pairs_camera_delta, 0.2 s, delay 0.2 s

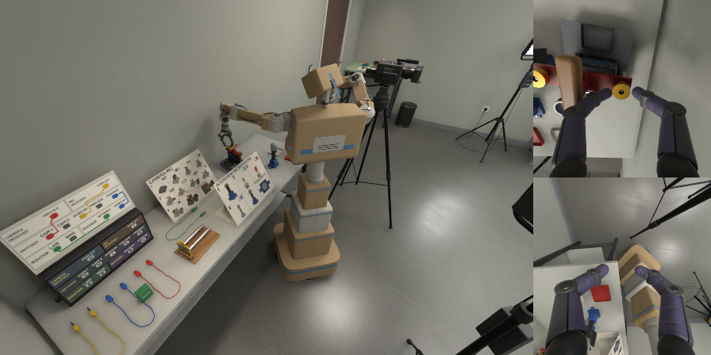R 485 -481 2039, 1 78 63, 77 40 -50, 38, tips 0 -28 146, 0 27 146. L -301 -246 1943, 0 78 63, -89 -29 36, 29, tips 0 23 145, 0 -23 146. Base. Camera 2033, 0 -78 -63

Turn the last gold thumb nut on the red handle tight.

R: position x=+0 y=+0 z=+0 rotation rx=+0.1 ry=+0.0 rz=-0.1 grip=+1 thumb thumb_x=+0 thumb_y=+0 thumb_z=+0 index index_x=+0 index_y=+0 index_z=+0 | L: position x=+1 y=+0 z=+1 rotation rx=+0.0 ry=-44.0 rz=-35.2 grip=+2 thumb thumb_x=+0 thumb_y=+1 thumb_z=+1 index index_x=+0 index_y=-1 index_z=+0 | base forward=+0 left=+0 turn_left=+0.0
